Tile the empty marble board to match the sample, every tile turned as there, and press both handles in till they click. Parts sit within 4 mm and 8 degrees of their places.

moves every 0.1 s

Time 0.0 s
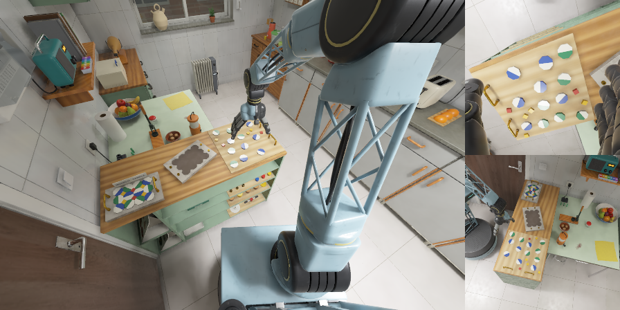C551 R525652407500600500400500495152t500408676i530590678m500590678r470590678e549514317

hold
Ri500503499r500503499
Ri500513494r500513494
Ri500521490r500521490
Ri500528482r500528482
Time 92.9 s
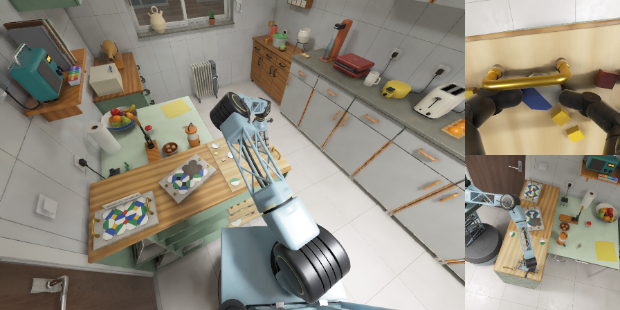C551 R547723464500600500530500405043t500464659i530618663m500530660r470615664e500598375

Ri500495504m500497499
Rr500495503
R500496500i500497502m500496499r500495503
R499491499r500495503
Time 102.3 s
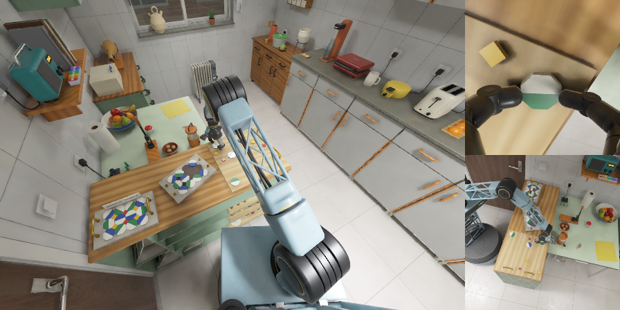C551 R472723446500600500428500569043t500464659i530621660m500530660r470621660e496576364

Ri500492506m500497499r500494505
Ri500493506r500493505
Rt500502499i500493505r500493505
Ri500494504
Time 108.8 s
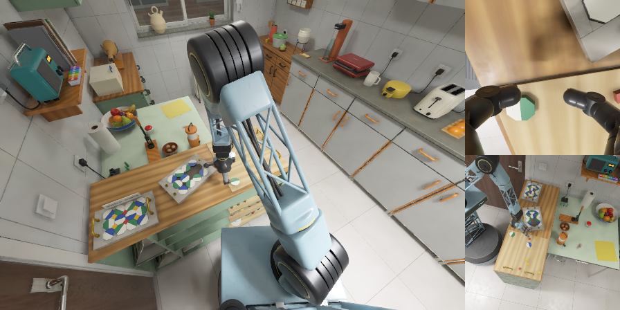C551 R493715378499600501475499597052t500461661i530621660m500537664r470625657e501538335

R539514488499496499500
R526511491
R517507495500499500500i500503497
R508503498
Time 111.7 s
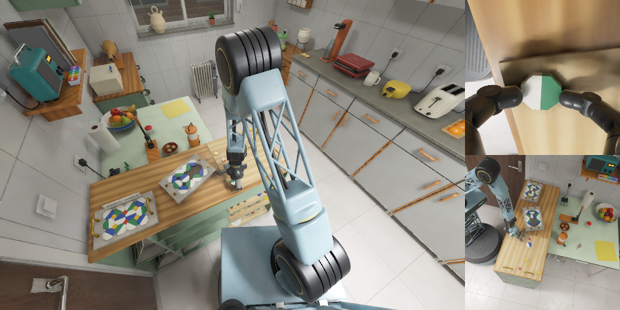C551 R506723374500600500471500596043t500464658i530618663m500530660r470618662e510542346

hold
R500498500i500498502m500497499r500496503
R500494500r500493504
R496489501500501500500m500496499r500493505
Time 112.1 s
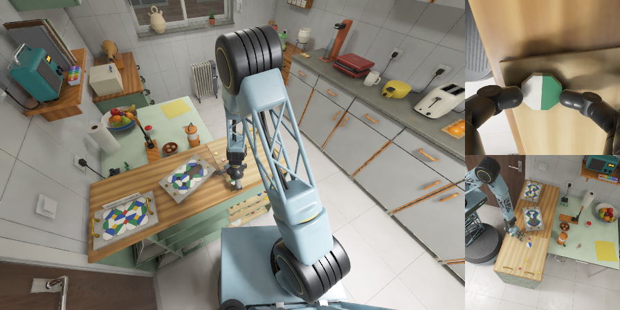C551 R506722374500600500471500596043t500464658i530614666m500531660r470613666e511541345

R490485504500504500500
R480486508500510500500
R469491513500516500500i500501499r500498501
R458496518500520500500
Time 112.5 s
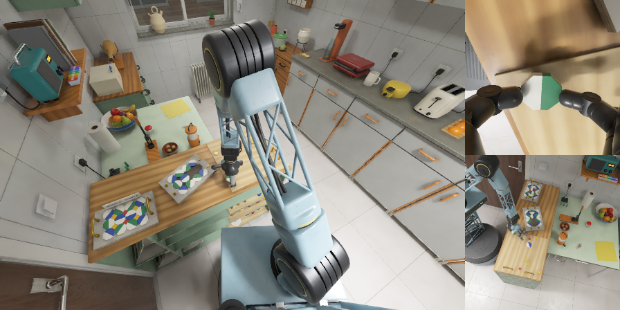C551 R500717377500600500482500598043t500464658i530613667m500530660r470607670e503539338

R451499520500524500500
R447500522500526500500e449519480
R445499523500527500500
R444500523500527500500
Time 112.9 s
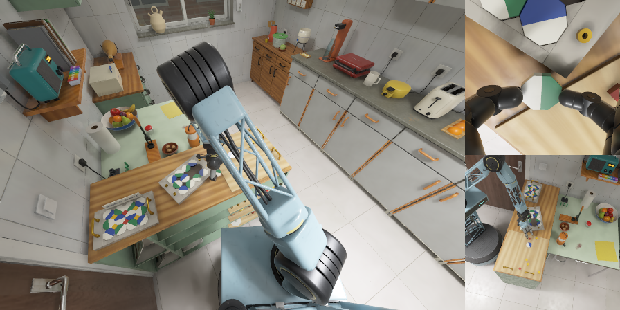C551 R476716387500600499524501597043t500464658i530610669m500530660r470606671e482547330

R445500522501527500500
R450501520501525500500
R458502517501520500500
R469504513501515501500
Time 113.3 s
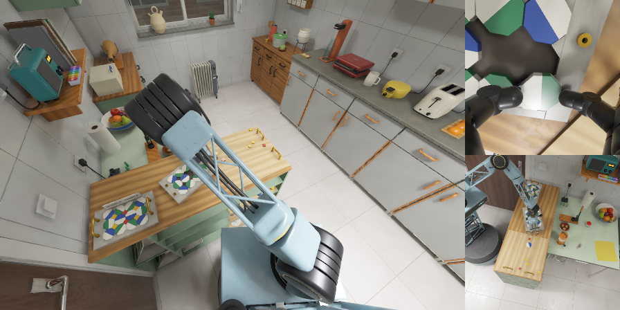C551 R454717396501600499558500582043t500464658i530610669m500530660r470606671e466558323

R481504509501510501500
R490502505501506501500
R496501501
hold
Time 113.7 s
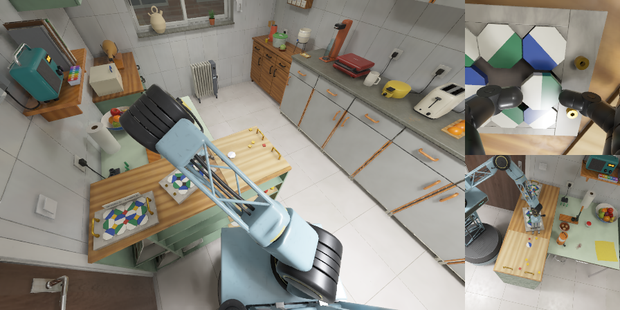C551 R448718398500600500566500575043t500464658i530610669m500530660r470606671e463562323

hold
R500499500
R500500500
R500501500
R500502500
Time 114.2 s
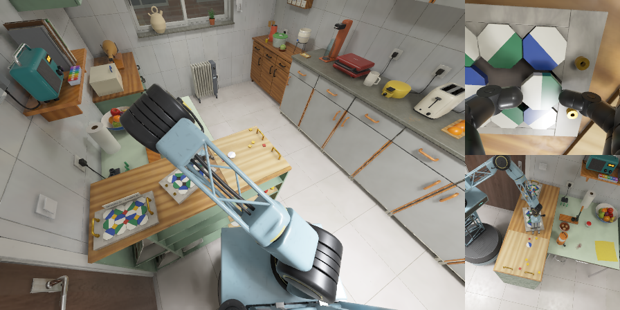C551 R448718398500600500566500575043t500464658i530610669m500530660r470606671e463562323

R500502500i500505496m500497499r500502499
R500503500
R500504500r500503498
R501505500i500506496
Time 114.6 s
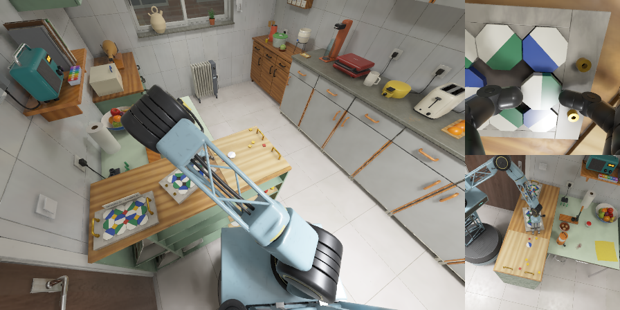C551 R448720398500600500566500575043t500464658i530610669m500530660r470608670e462563323

R501505500
R501504501
R501502501
Rt500501500i500501499m500499500
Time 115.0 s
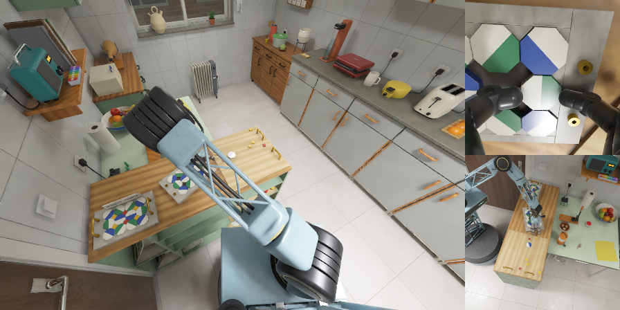C551 R448722398500600500566500575043t500464658i530614666m500530660r470609669e462564324

R501500500t500501500i500499501m500499500
Rt500500501m500501500
Rt500499502
Rt500498503m500502500
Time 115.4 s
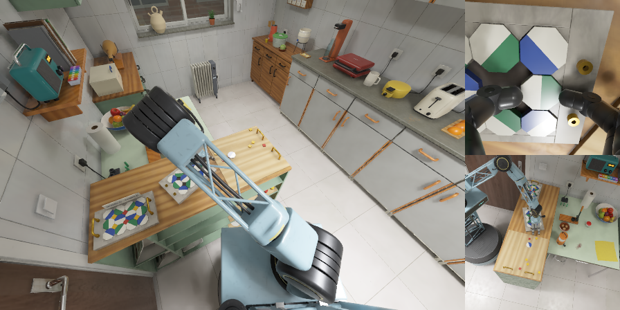C551 R448722398500600500566500575043t500464659i530612667m500531660r470609669e462564324

Rt500498503m500502500
Rt500499501m500502500
Rt500501499
Rt500502497m500502500
hold
Rm500501500
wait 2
R501494500
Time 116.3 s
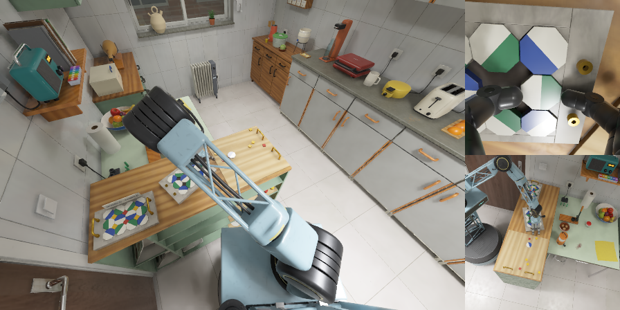C551 R448722398500600500566500575046t500464658i530613667m500533660r470609669e462564324

R502489500499501500500t500499501e500494494
R506483503500504500500i500502498m500502502r500503498
R512482506500509500500t500498502i500507495m500504504r500509494
R524483512500517500500i500509493r500512492
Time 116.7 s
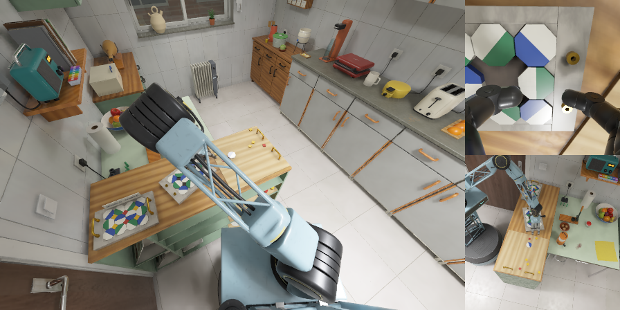C551 R450717399500600500569500572048t500463659i530613667m500534661r470610668e464561322

R534487516499524500500i500509492m500502502r500511492
R543493521499531500500i500506495r500507494
R548497524500535500500i500504496r500504496
R552500525500537500500t500500501e505509517
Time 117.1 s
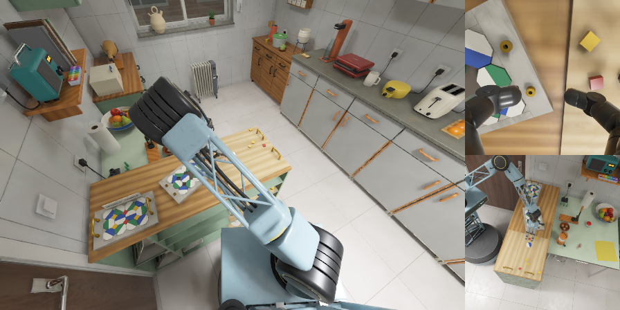C551 R468712408500600500594500533052t500462661i530624658m500537664r470621660e467560327

R552502525500537500500t500499501
R551507525500536500500i500504496r500503497
R549513524500535500500i500505496r500503497
R542515520500530499500r500503497
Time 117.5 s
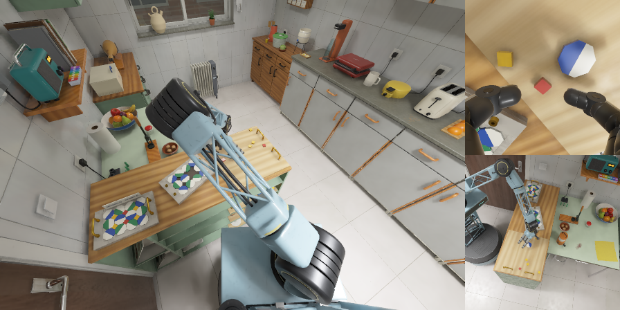C551 R488714418499600500599501484053t500461662i530621661m500537664r470619662e470567337

R533515516500523499500i500504496r500503497e503520518
R522511511500516500500i500501499r500503497e502515513
R514507507501510500500r500503497
R507503503
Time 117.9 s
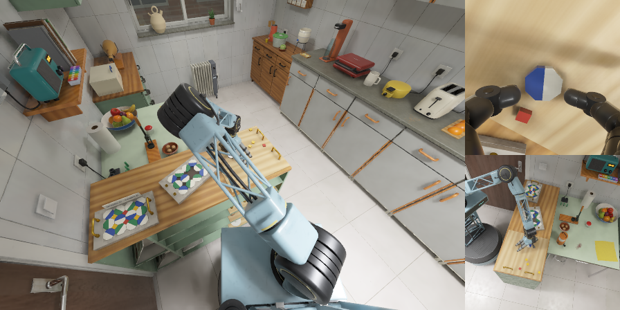C551 R501720424500600500588500452053t500461662i530625657m500537664r470616664e472573343

Rr500505496
R500500499500500500500r500506495
hold
R500500500r500505496
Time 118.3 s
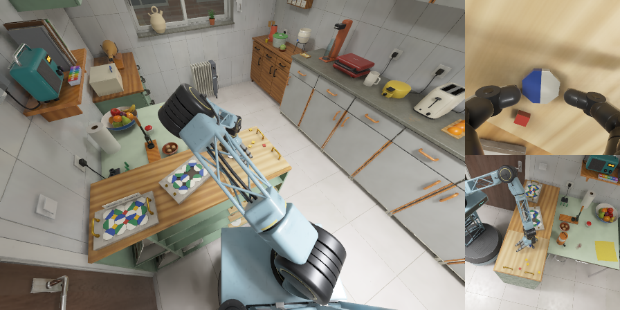C551 R501720424500600500588500452053t500461662i530625657m500537664r470618663e472573344

R500503501r500505496
R500506500r500505496
R501507500r500504497
R500506500
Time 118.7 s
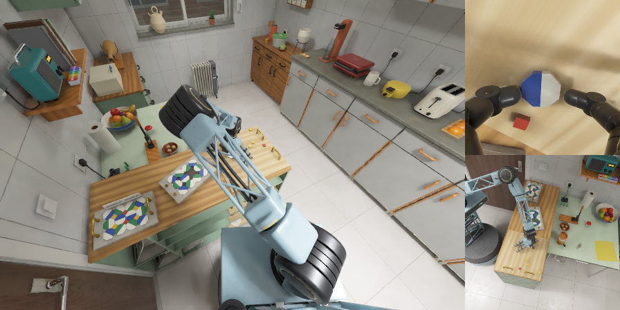C551 R502722425500600500588500452053t500461662i530625657m500537664r470623658e472575345

R500504500
R500502500500501500500
hold
R501500500500500500500
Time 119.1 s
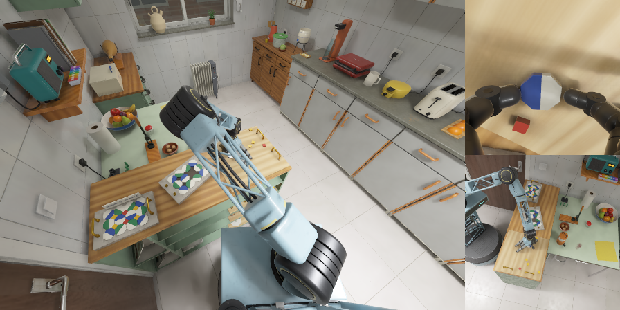C551 R501723425500600500587500451053t500461662i530625657m500537664r470624658e472575345

Rt500502497m500498497
Rt500505496m500495496
hold
Rm500496498
Rm500496499
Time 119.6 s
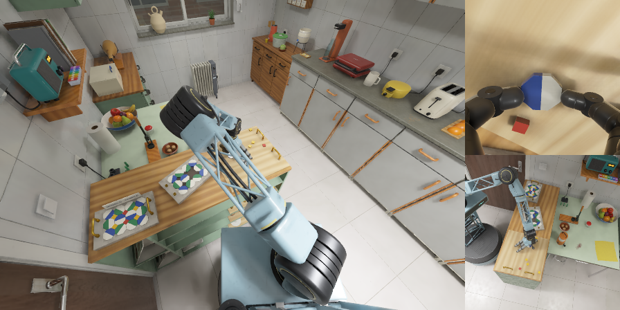C551 R502723425500600500587500451043t500465657i530625657m500532660r470624658e472575345

Rt500501500m500495500
Rt500498503m500499500
Rt500500502i500496503m500497499r500498501
Ri500494505m500498499r500496504
Rt500501498i500493506m500497499r500495504
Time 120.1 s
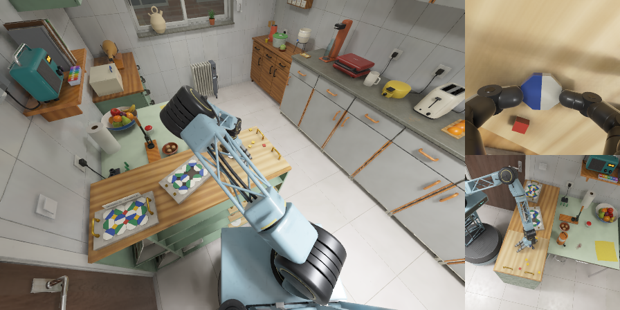C551 R502723425500600500587500451043t500464659i530621660m500531660r470620661e472575345

Ri500492506r500497502
R500500500i500492506r500498502
Rr500495504
R500499500i500494504r500494504
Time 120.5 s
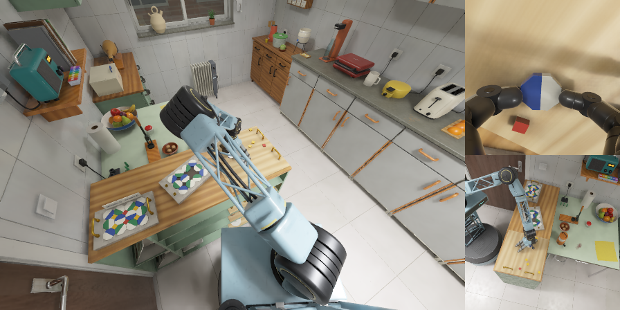C551 R502723425500600500587500451043t500464658i530614666m500530660r470617663e472575345

R500496500i500495503m500497499r500496503
R500491500500499500500t500502499i500495503r500498502
R497485498500495500500i500496502r500496502
R492482495500490500500i500497502r500498501
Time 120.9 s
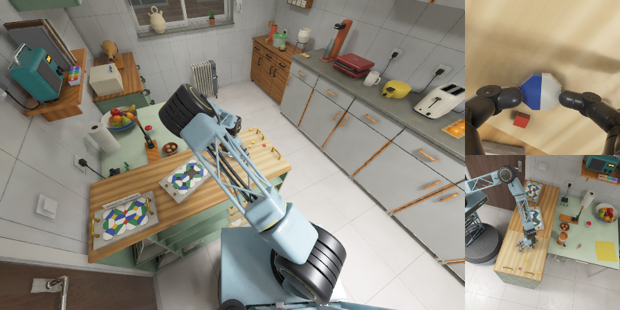C551 R501720424500600500589500454043t500464658i530608669m500530660r470613667e472573344

R486484491500482500500r500501499
R481488489500475500500e498485487
R476493487500468500500
R472498484500463500500
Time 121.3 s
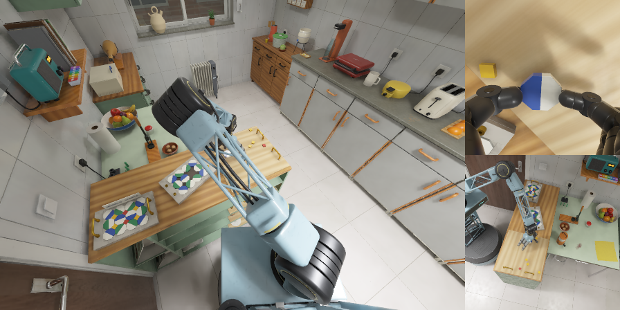C551 R493715420500600500599500489043t500464658i530606671m500530660r470609670e472566338

R471500482500461500500
R471499483500461500500
R470499483500461500500
R470499483500462500500e500491491
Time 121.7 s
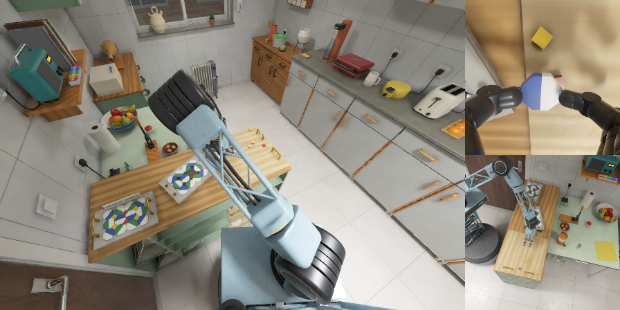C551 R480715412500600500588500547043t500464658i530606671m500530660r470610669e474560335

R471500483500462500500
R471500483499461500500
R471499483500461500500
R471499483500462500500
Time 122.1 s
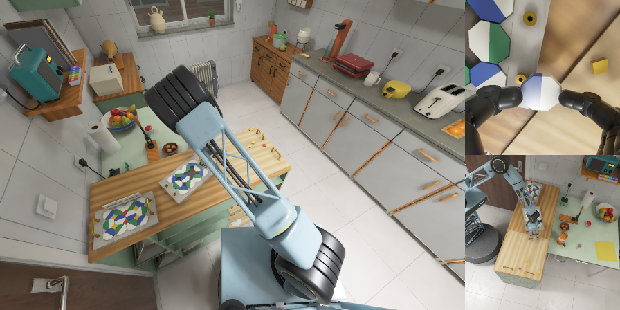C551 R467715405500600500547500588043t500464658i530606671m500530660r470610669e474556331

R471499483500462500500
R471500483500461500500
R471500483499461501500e501496496
R471500483499461501500e501497497
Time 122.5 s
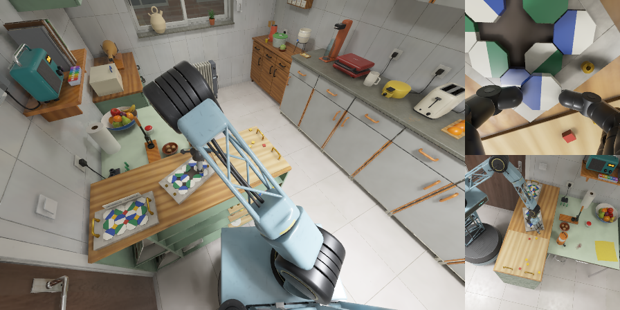C551 R455715397500600500489500599043t500464658i530606671m500530660r470610669e475554330

R471500483500462500500e501498498
R473501484500463500500
R477504486500469500500
R482507489500476500500
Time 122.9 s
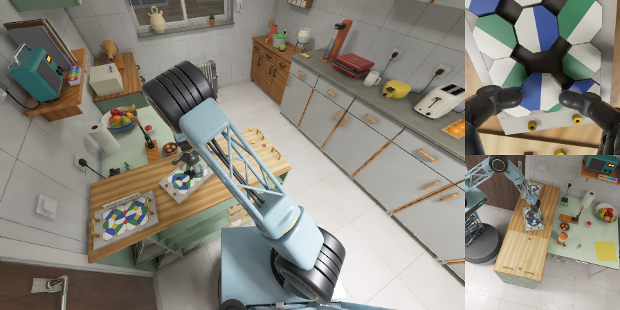C551 R444715391500600500442500582043t500464658i530606671m500530660r470610669e475553330

R487508493500483501500
R492506496500490501500
R497503498500495500500
Rt500502500m500496498
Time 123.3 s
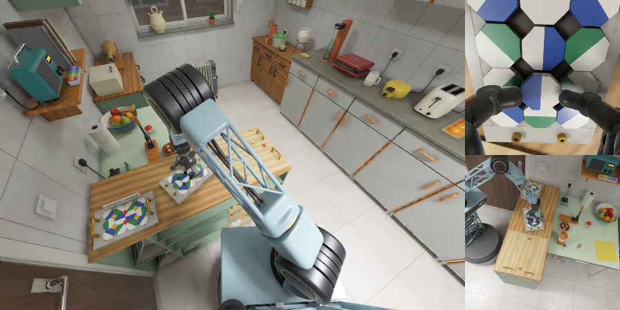C551 R439718388500600500425500566043t500464658i530606671m500530660r470610669e475555331

hold
hold
R500500500
R500501499
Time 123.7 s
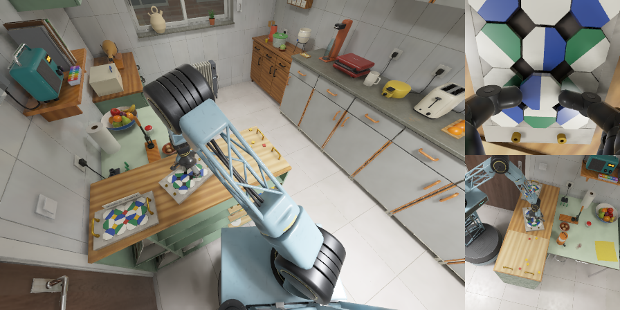C551 R439718388500600500425500566043t500463658i530606671m500530659r470610669e475555331

R500502500500499500500
R501503500i500502499m500497499r500505496
R500503500t500502499r500506496
R500503500i500503498m500498499
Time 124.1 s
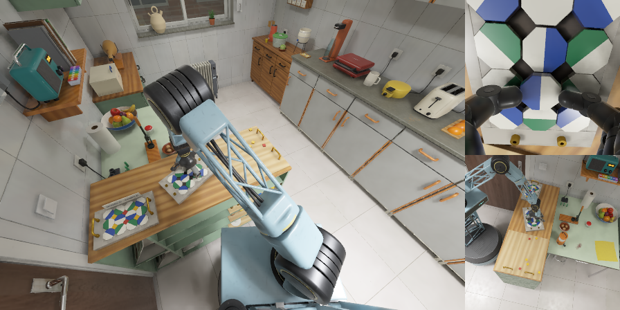C551 R439720388500600500425500566043t500463658i530607670m500530659r470610669e474556331

R500503500
R501503500t500501500i500501499r500503498
Ri500499500m500499500r500499501
Rt500500501i500499501m500501500r500498502
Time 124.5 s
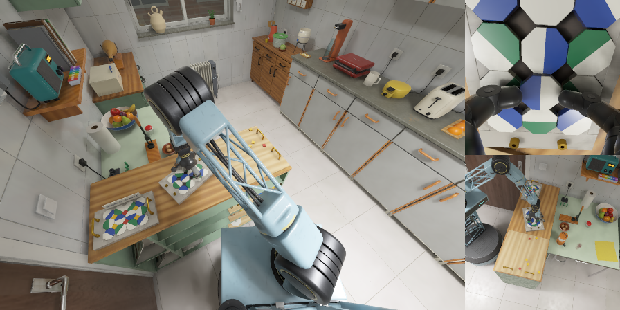C551 R439721388500600500425500566043t500463659i530608669m500530659r470614666e474557332

hold
Rt500499501i500501500m500502500r500499500
Ri500508494m500504502r500507495
Ri500512491m500504502r500510492
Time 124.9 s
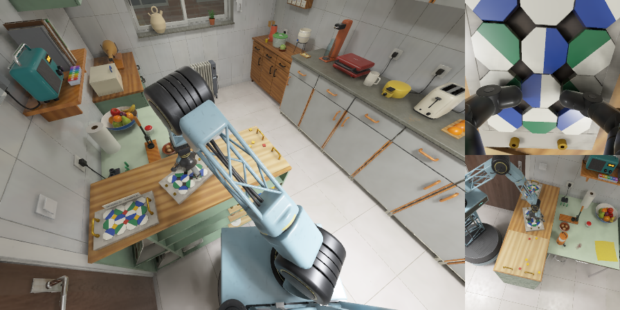C551 R439721388500600500425500566045t500463659i530609669m500532660r470612667e474557332

Ri500512491r500510492
hold
Rr500505496
hold
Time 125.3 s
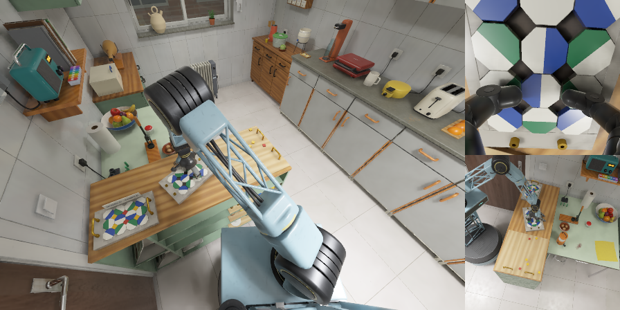C551 R439721388500600500425500566048t500463659i530621660m500534661r470618663e474557332

R500499500
R500495500t500500499
R501489500t500501498i500504497m500499499r500503497
R507484503500501500500t500505498m500496499
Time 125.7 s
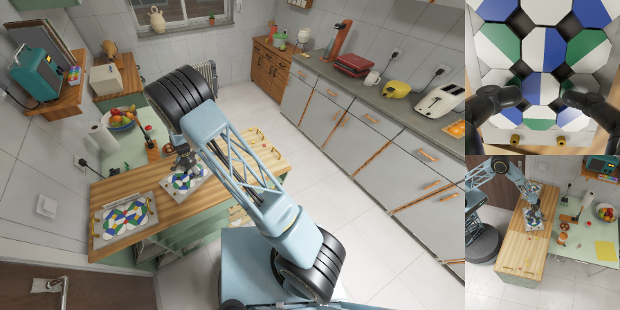C551 R439719388500600500425500566048t500463659i530621660m500534661r470622659e475555331

R515482508t500508499m500492499
R528485515500502500500t500511500m500490500
R539489522500504500500t500507500m500495500
R549495527500505500500t500505500m500495500e524494517
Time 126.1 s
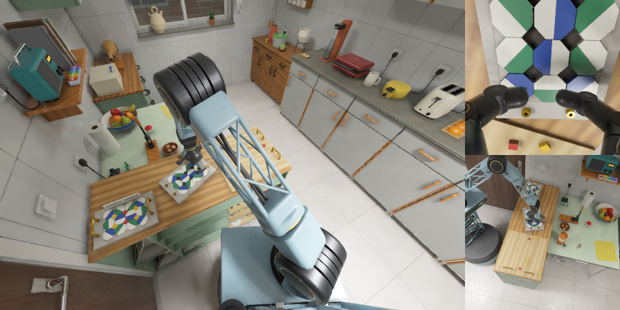C551 R448713393500600500426500568032t500471658i530625657m500527660r470621660e482550333

R555499531500505500500m500496500e526497522
R558507532500505500500t500502500e527503527
R557513530500505500500t500502500m500498500e527508529
R548515525499504500500t500502498i500499501m500494497r500502498e523510526
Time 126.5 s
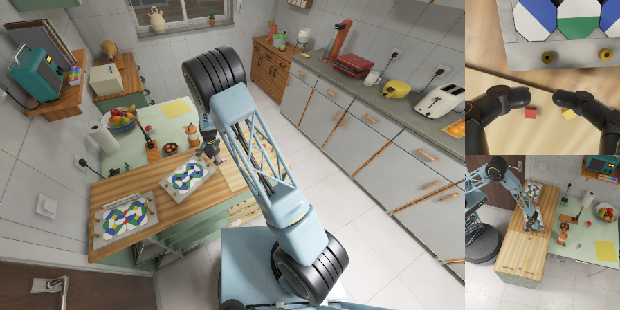C551 R474715408500600500432500574025t500474658i530625657m500522660r470621660e494550344

R537513520500503500500t500500499i500499500m500500499r500504497
R526511514t500501500m500501500r500505496
R516507509501501500500i500500499
R507503504500501500500i500505496r500502498
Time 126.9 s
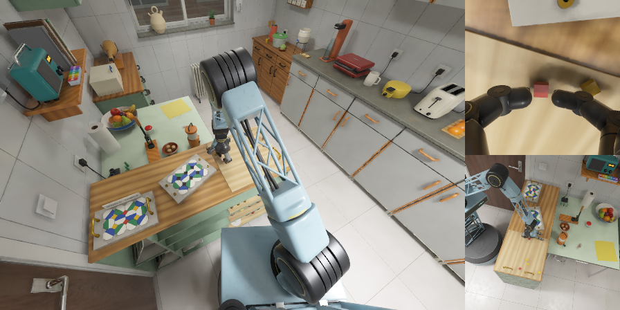C551 R486720414499600500435500576023t500475658i530620661m500522660r470625657e500554351

R502501501i500505496
hold
Rr500502498
hold
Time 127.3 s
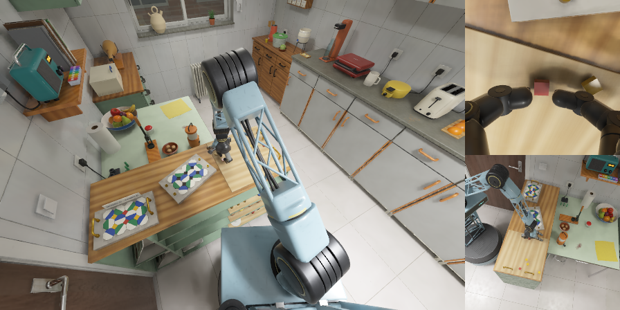C551 R487720415500600500435500576023t500475658i530624657m500522660r470623659e500554352

R501503500
R501507501
R501508501
R500507500
